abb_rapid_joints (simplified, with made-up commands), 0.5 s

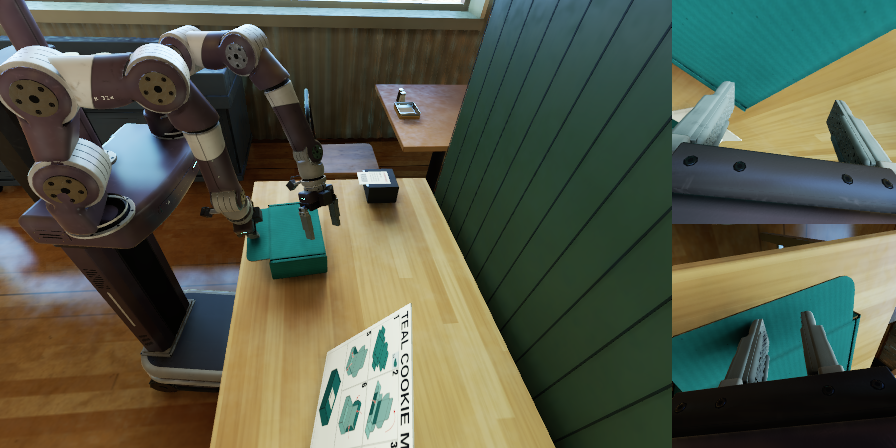R joints -21 12 66 97 104 25 -96, 306 2 876, 2 45 -89, -24 87 43, 34. L joints -14 44 27 85 72 18 -96, 512 9 887, 22 -36 -91, 67 73 -13, 94. Torso joints 766. Base. Camera 560 -655 1545, -1 72 -69, 100 5 3
T_ROB_R: MoveAbsJ [-20.7,12.4,65.8,96.7,104.2,25.3,-96.0], v10, fine, tool0;
T_ROB_R: g_MoveTo 34.4;
T_ROB_L: MoveAbsJ [-13.8,43.8,26.8,85.2,72.3,18.4,-95.6], v10, fine, tool0;
T_ROB_L: g_MoveTo 94.0;
Set_torso [765.5];
Set_base [0.0,0.0,0.0];

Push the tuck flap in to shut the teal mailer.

T_ROB_R: MoveAbsJ [-20.2,11.8,71.5,92.9,107.4,26.1,-101.1], v50, fine, tool0;
T_ROB_R: g_MoveTo 34.5;
T_ROB_L: MoveAbsJ [-16.2,48.7,24.1,84.7,74.8,14.8,-81.3], v50, fine, tool0;
Set_base [0.0,-0.1,0.0];
